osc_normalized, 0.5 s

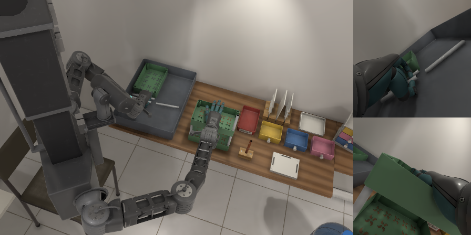R 719 138 112, 34 40 -85, 55 65 52, 30, tips 55 104 75, 27 144 97, 5 153 102, -18 145 97. L 481 447 13, 24 35 -90, -60 -68 -43, 0, tips 18 -35 107, 20 -56 108, 6 -45 63, -10 -43 56. Base. Camera 61 -747 1500, 28 55 -79, 92 -38 6

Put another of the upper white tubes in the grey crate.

[0.000, 0.000, 0.000, 0.000, 0.000, 0.000, 0.69, 0.000, 0.000, 0.000, 0.000, 0.000, 0.000, 0.000, 0.000, 0.000, 0.000, 0.000, 0.000, -0.024, -0.007, 0.004, -0.003, 0.006, 0.000, 0.78, -0.008, 0.052, 0.009, -0.009, -0.070, 0.008, 0.000, 0.009, 0.042, 0.000, 0.015, 0.042, 0.000, 0.000, 0.000]
